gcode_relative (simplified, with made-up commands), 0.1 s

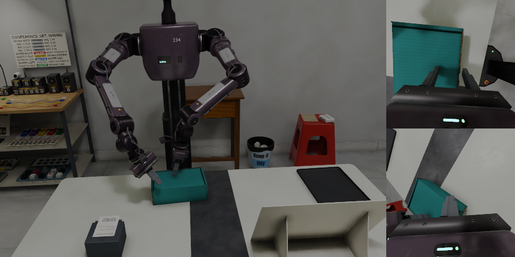R 598 -78 138, 5 53 -85, 58 -71 -41, 0. L 422 -16 90, -1 -28 -96, -100 -5 3, 58. Base. Camera 1760 36 846, -92 3 -38, 5 100 -4

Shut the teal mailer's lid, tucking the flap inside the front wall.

T2 G91 G1 X0.0 Y0.0 Z0.0 A0.0 B0.0 C0.0 S57.8
